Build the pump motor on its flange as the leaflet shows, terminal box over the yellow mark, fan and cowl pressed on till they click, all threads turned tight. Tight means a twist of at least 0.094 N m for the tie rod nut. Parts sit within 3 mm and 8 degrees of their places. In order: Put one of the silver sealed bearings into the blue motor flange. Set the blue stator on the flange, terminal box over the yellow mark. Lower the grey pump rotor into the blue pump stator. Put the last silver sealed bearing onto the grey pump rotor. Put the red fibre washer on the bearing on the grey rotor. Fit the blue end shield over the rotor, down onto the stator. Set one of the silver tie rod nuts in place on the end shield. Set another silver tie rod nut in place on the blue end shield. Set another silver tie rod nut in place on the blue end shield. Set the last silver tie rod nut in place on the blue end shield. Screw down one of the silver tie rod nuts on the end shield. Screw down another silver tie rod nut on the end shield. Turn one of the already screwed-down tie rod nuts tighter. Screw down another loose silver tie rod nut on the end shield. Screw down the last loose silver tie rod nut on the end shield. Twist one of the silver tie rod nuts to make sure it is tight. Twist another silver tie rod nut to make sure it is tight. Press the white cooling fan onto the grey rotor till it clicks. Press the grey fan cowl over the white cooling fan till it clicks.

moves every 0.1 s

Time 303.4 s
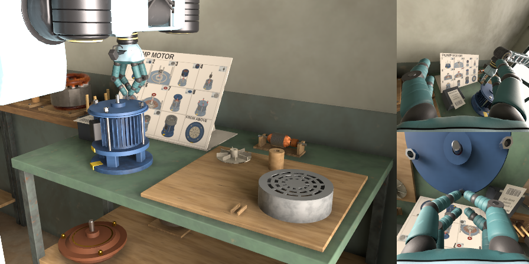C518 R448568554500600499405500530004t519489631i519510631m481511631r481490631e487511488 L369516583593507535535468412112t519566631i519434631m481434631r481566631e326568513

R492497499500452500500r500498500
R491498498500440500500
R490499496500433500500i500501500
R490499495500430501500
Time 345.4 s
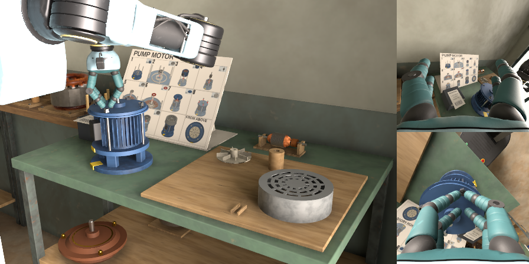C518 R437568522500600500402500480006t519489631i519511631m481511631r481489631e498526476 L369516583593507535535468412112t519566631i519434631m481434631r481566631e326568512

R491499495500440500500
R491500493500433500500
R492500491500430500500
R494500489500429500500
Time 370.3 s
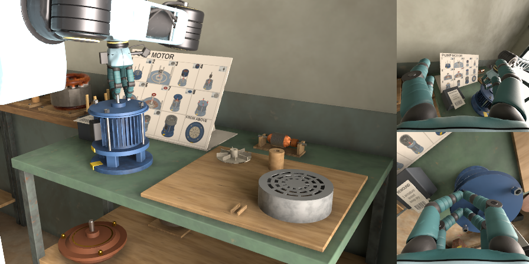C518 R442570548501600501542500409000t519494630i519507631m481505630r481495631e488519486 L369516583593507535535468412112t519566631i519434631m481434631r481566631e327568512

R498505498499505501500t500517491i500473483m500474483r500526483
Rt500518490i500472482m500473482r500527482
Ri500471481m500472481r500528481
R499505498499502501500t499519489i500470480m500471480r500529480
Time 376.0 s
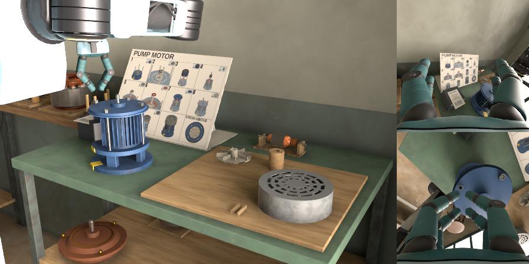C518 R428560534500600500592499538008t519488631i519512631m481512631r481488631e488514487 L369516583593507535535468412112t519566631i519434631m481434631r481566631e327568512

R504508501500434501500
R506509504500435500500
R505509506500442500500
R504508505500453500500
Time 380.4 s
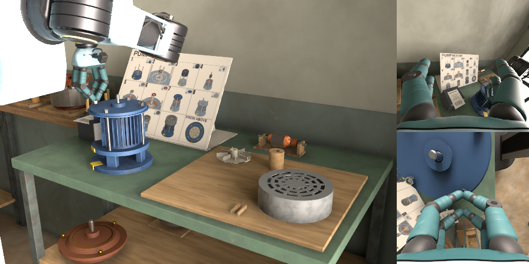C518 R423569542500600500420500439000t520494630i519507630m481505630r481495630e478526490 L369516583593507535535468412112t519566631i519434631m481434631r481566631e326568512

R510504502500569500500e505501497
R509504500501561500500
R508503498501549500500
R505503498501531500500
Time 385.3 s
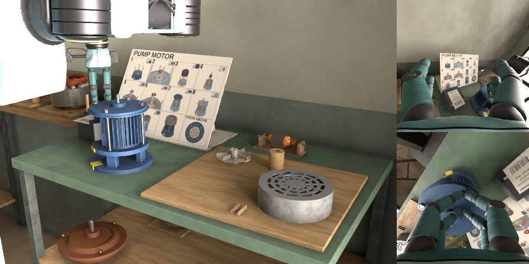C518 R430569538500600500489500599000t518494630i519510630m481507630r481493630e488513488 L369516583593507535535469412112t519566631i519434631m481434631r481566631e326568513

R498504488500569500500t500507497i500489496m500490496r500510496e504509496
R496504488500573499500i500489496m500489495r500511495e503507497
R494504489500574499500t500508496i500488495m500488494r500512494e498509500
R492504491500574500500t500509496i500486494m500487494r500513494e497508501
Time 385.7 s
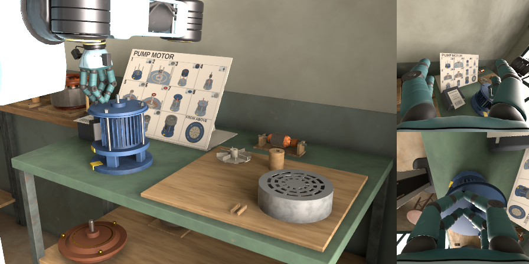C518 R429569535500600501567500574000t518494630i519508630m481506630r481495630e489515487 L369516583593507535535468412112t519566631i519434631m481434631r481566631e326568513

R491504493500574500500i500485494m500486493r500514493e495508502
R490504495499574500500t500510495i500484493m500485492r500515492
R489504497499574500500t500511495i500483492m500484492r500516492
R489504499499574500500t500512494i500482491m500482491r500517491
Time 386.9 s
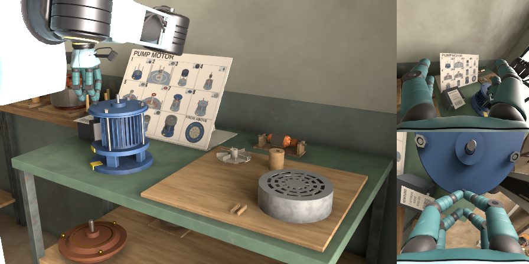C518 R421569539501600500477500403000t520494630i519508630m481505630r481495630e479522491 L369516583593507535535468412112t519566631i519434631m481434631r481566631e327568512

R505504507500574501500
R507504506500574501500
R509504504500574501500
R510504502501572501500
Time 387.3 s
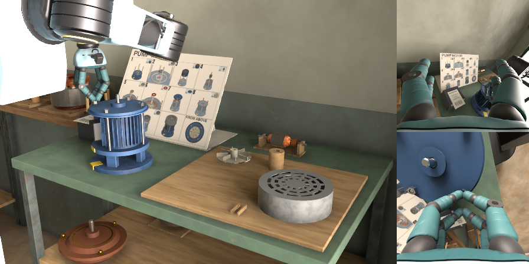C518 R423569542500600500416500446000t520494630i519507630m481505630r481495630e478525490 L369516583593507535535468412112t519566631i519434631m481434631r481566631e327568512

R509504500501563500500
R507504499501550500500
R504504498500531500500
hold
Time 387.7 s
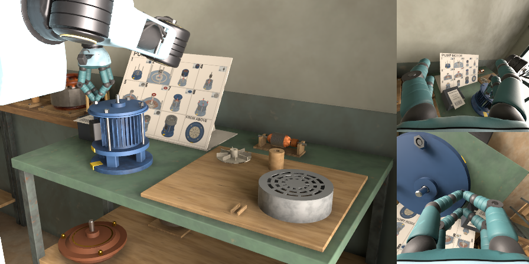C518 R427569542500600500402500517000t519494631i519507630m481505630r481495630e479527489 L369516583593507535535469412112t519566631i519434631m481434631r481566631e327568512

R500504499500505501500
hold
hold
R499502499501499500500m500480489
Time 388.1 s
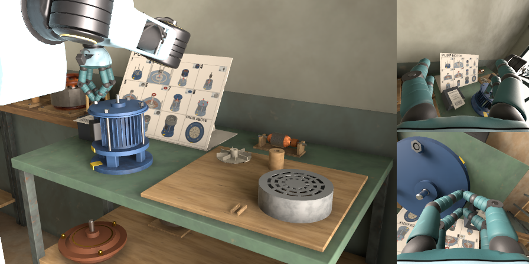C518 R427569542500600499402500522000t519494630i519507630m481505630r481495630e479528489 L369516583593507535535469412112t519566631i519434631m481434631r481566631e327568512

R498501499501496500500t499510495i500485493m500486492r500514492
R498499499501491500500t499501499i500496498m500497498r500503498
R497497499501486500500t499495501i500503501m500505501r500495501
R496496499501476500500t499495501i500505501m500506501r500494501
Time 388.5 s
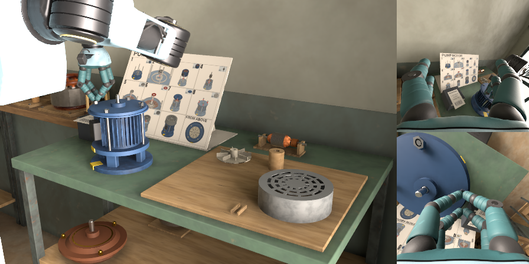C518 R426569543500600500401500513000t519493631i519507630m481507630r481493630e479527489 L369516583593507535535468412112t519566631i519434631m481434631r481566631e326568512

R494496498500466500500
R493497496500452500500t500498500
R491498495500440500500
R491499493500433500500e498494503
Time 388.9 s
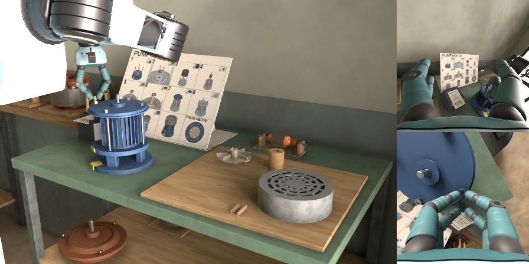C518 R424568542500600500408500462007t518489631i519512631m481512631r481489631e479524490 L369516583593507535535468412112t519566631i519434631m481434631r481566631e326568512

R492499492500430500500
R493500490500429500500
R495500489500429500500
R498499488500429500500
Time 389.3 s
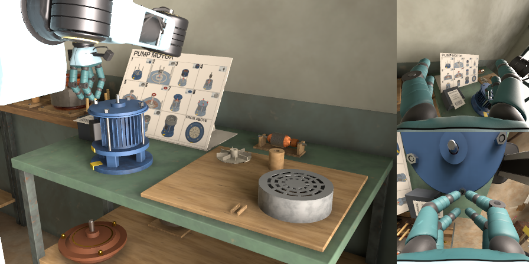C518 R421568539500600500468500405007t518488631i519512631m481512631r481488631e479522491 L369516583593507535535468412112t519566631i519434631m481434631r481566631e326568513

R500500487499429500500
R503499487499429500500
R504500488499429500500
R507499489500429500500
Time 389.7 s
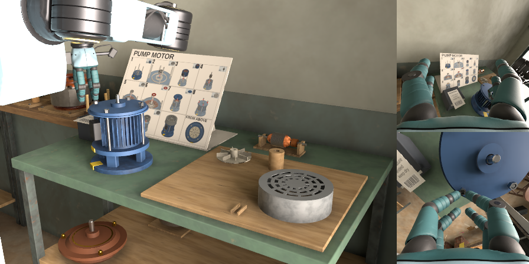C518 R421568535501600500550500414007t518488631i519512631m481512631r481488631e482519490 L369516583593507535535468412112t519566631i519434631m481434631r481566631e326568513

R508499491500429501500
R510500493500429501500e511497494
R511500495499429500500e509497495
R512500497500429500500e509496495
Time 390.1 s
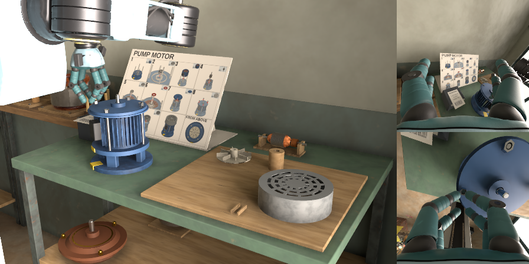C518 R425568533500600500598500481007t518488631i519512631m481512631r481488631e486518488 L369516583593507535535468412112t519566631i519434631m481434631r481566631e326568513

R511499500500429500500e508493496
R511499502500429500500e506494497
R510499504500429500500
R509500506500429500500
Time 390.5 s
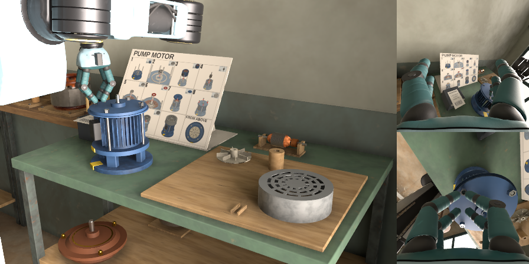C518 R428568534500600500578500562007t518488631i519512631m481512631r481488631e489515487 L369516583593507535535468412112t519566631i519434631m481434631r481566631e326568513

R507500508500429500500
R505500509500429500500
R502501510500430500500
R500502508500439500500
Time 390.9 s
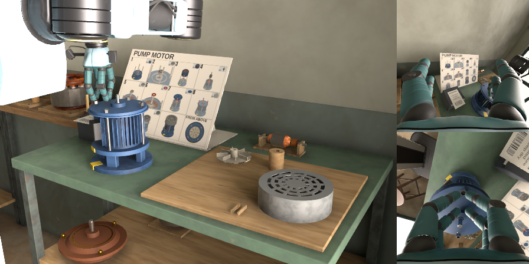C518 R430568537500600500505500600007t518488631i519512631m481512631r481488631e488513487 L369516583593507535535468412112t519566631i519434631m481434631r481566631e326568512

R499503506500451500500
R500502503500470500500
R500501501500485500500
hold
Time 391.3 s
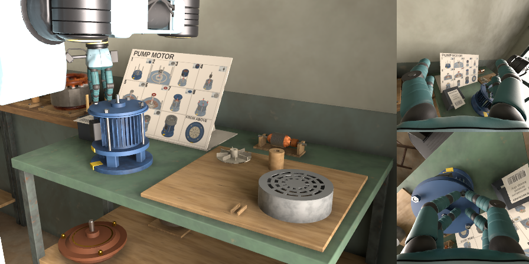C518 R430569540500600499461500592007t518488631i519512631m481512631r481488631e487513488 L369516583593507535535468412112t519566631i519434631m481434631r481566631e326568512

hold
hold
R501500498501503500500t500505500i500495500m500495500r500506500
R501501497501508500500
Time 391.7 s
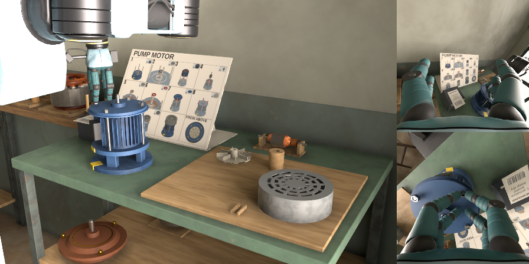C518 R430569540500600500462500592004t518490631i519510631m481510631r481491631e487513488 L369516583593507535535468412112t519566631i519434631m481434631r481566631e326568512

R501501496500517500500t500501500i500501500m500495500r500506500
R501502494500528500500t500503498i500496498m500496498r500504498
R501503491500545500500t500508497i500488495m500489495r500510495
R500503489500559500500t500509497r500510495
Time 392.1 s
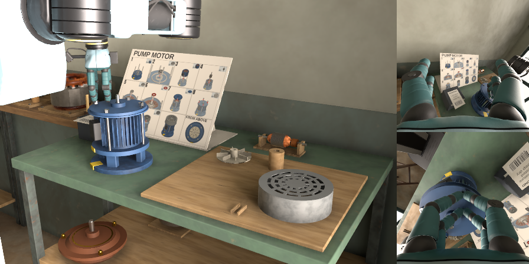C518 R430569538500600500499500600000t518494630i519508630m481506631r481494631e488513488 L369516583593507535535468412112t519566631i519434631m481434631r481566631e326568512

R498503488500569500500i500489496m500489495r500511495
R496504488500573500500t500507497i500487495m500488494r500512494e501510498
R494504489500574499500t500508496i500486493m500487493r500513493e499510499
R492504490499574500500t500509496i500485493m500486493r500514493e496511501
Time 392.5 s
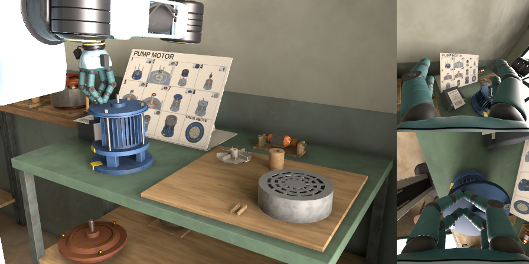C518 R428569535500600501575500566000t518494630i519508630m481506630r481495630e489516487 L369516583593507535535468412112t519566631i519434631m481434631r481566631e326568513

R491504492499573500500i500483492m500485492r500515492e494510502
R490504494499573500500t500510495i500482491m500484491r500516491e491510504
R489504496499574500500t500511494i500481490m500483490r500518490e489510505
R489504498499574500500t500512494i500480490m500482490r500519490
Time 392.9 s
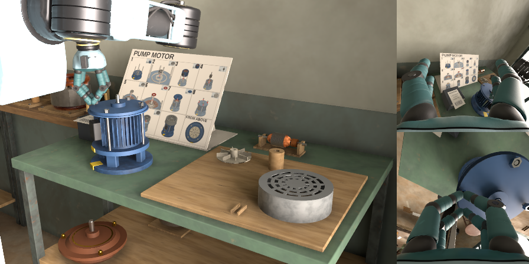C518 R425569534500600501599500485000t519494630i519508630m481506630r481495630e487518487 L369516583593507535535468412112t519566631i519434631m481434631r481566631e327568512

R489503501499574500500t500513494i500479489m500481489r500520489
R490503503499573500500
R491503505499573500500
R493504507500574501500
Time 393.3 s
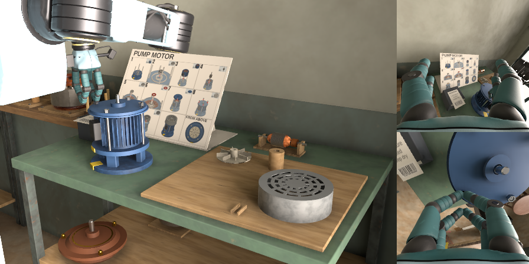C518 R422569536501600500551500414000t519494630i519508630m481506630r481495630e483521489 L369516583593507535535468412112t519566631i519434631m481434631r481566631e327568512

R495504508500574501500
R498503508500574501500e490512502
R500504509500573501500e491513501
R502504509500574501500e493514499
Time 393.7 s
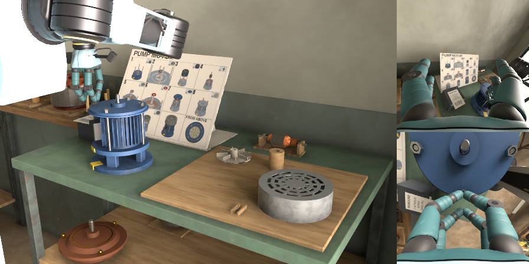C518 R422569540501600500467500406000t520494630i519507630m481506630r481495630e479523490 L369516583593507535535468412112t519566631i519434631m481434631r481566631e326568512

R505504507500574501500
R507504506500574501500
R508504504500574501500e502504498
R509504502501572501500e506501497
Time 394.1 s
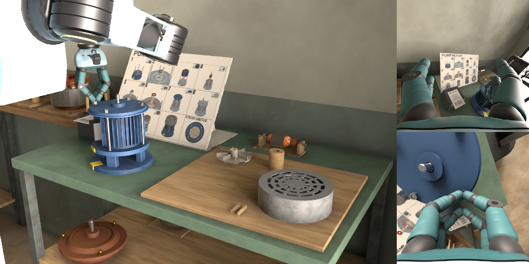C518 R424569542500600499406500466000t519494630i519507630m481506630r481495630e478526490 L369516583593507535535468412112t519566631i519434631m481434631r481566631e326568512

R509504500501563500500
R507504499501550500500
R504504499500531500500
hold
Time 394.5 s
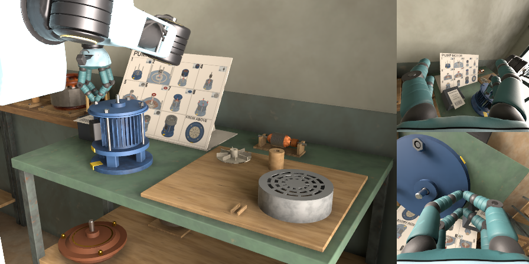C518 R427569542500600499402501519000t519494630i519507630m481506630r481495630e480526489 L369516583593507535535469412112t519566631i519434631m481434631r481566631e326568512

R500504499501505501500
hold
hold
R499502499501499500500m500480489r500520488
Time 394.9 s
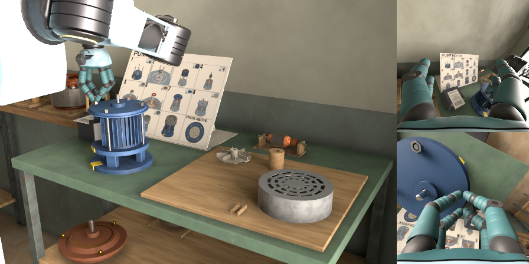C518 R427569542500600499402500521000t519494630i519507630m481506630r481495630e480527489 L369516583593507535535469412112t519566631i519434631m481434631r481566631e326568513

R498501499501496500500t499509495i500485492m500486492r500514492
R498499500501491500500t499501499i500495498m500497498r500503498
R497497500500486500500t499496501i500503501m500505501r500494501
R496496500500476500500t499495501i500505501m500505501r500494501
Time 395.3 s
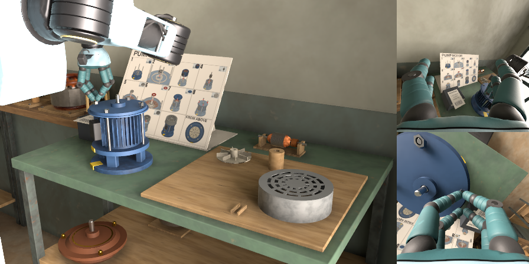C518 R426569542500600500401500513000t519492630i519507630m481507630r481493631e480526489 L369516583593507535535468412112t519566631i519434631m481434631r481566631e326568513

R494496498500466500500t500496501
R493497496501452501500
R491498495500440501500
R491499493500433500500m500501500
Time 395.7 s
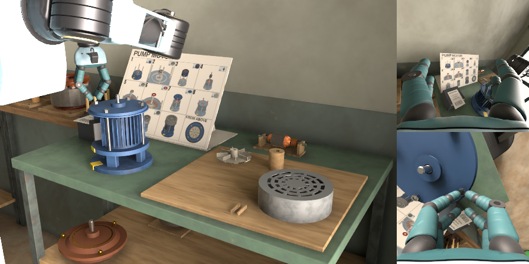C518 R423568542500600500412500452007t519489631i519512631m481511631r481489631e479523490 L369516583593507535535468412112t519566631i519434631m481434631r481566631e326568513

R491500492500430500500
R494499490500429500500
R496500488500429500500
R498499488500429500500
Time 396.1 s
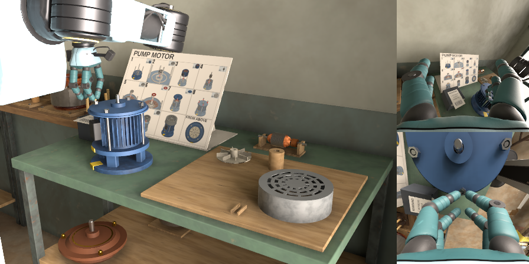C518 R421568539500600500478500402007t519488631i519512631m481511631r481489631e480520491 L369516583593507535535468412112t519566631i519434631m481434631r481566631e326568513

R500500487500429500500e507497497
R502499488500429500500
R504499488500429500500
R507500490499429500500
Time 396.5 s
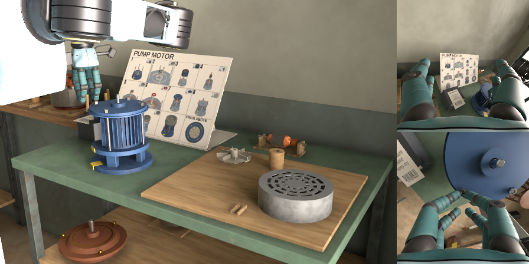C518 R421568536500600500550500414007t519488631i519512631m481512631r481489631e483519490 L369516583593507535535468412112t519566631i519434631m481434631r481566631e326568513

R508500490499429500500
R510500493499429500500
R511499495500429500500
R512500497500429500500
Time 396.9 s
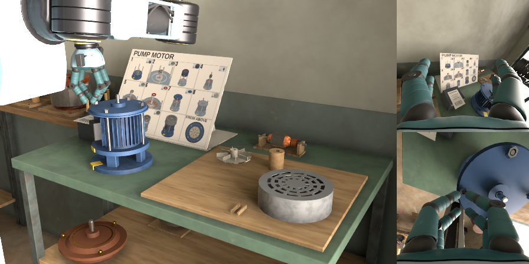C518 R425568533500600500600500492007t519488631i519512631m481512631r481489631e486516488 L369516583593507535535468412112t519566631i519434631m481434631r481566631e326568513

R512499499500429500500
R511499502500429500500
R510499505499429500500
R508500506499429500500
